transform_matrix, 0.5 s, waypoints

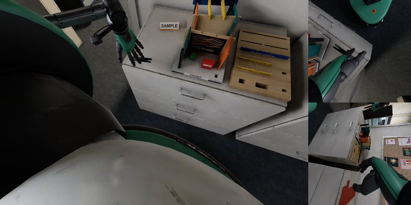R 361 -470 930, 69 -18 -70, 26 97 0, 42, tips 15 18 125, 24 75 125, 6 76 125, -10 40 66, -22 39 60. L 376 454 844, 14 75 -64, -10 66 75, 50, tips 68 -88 87, 35 -146 93, 6 -161 92, -23 -151 88, -49 -124 82. Base. Head 34 63. Camera 90 35 1305, 29 26 -92, 56 -83 -5
right matrix: -0.671 0.259 0.695 0.361 0.183 0.966 -0.184 -0.470 -0.719 0.004 -0.695 0.930; gripper: 0.042; thumb: 0.015 0.018 0.125; index: 0.024 0.075 0.125; middle: 0.006 0.076 0.125; ring: -0.010 0.040 0.066; little: -0.022 0.039 0.060
left matrix: -0.986 -0.097 0.137 0.376 0.040 0.658 0.752 0.454 -0.163 0.747 -0.645 0.844; gripper: 0.050; thumb: 0.068 -0.088 0.087; index: 0.035 -0.146 0.093; middle: 0.006 -0.161 0.092; ring: -0.023 -0.151 0.088; little: -0.049 -0.124 0.082
base: 0.000 0.000 0.000
head: 0.599 1.098

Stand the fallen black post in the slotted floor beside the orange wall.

right matrix: -0.673 0.259 0.693 0.360 0.182 0.966 -0.184 -0.470 -0.717 0.002 -0.697 0.931
left matrix: -0.998 0.018 -0.059 0.443 -0.033 0.648 0.761 0.456 0.052 0.762 -0.646 0.824; middle: 0.004 -0.162 0.088; ring: -0.021 -0.153 0.084; little: -0.049 -0.124 0.081
base: -0.001 0.000 0.000
head: 0.598 1.098
